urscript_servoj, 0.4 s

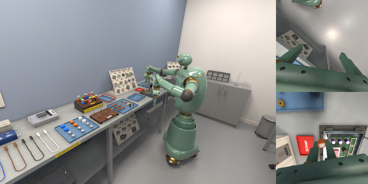R joints 86 53 -62 110 134 -134 33, 495 -270 103, 1 0 -100, -94 34 -1, 21. L joints 101 72 -78 121 137 -122 92, 433 331 123, 1 0 -100, -1 100 0, 110. Torso joints 226. Base. Camera 535 1407 627, 4 -93 -37, -100 -7 7
servoj([1.4935, 0.9250, -1.0872, 1.9130, 2.3365, -2.3439, 0.5772]) # right
rq_move(207) # right
servoj([1.7658, 1.2542, -1.3660, 2.1191, 2.3830, -2.1304, 1.6102]) # left
rq_move(0) # left
set_torso([0.226])
set_base([0.000, 0.000, 0.0000])

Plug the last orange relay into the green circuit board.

servoj([1.6135, 0.6773, -1.2529, 1.9295, 2.3174, -2.2597, 0.9836]) # right
rq_move(255) # right
servoj([1.7670, 1.2544, -1.3656, 2.1197, 2.3842, -2.1310, 1.6110]) # left
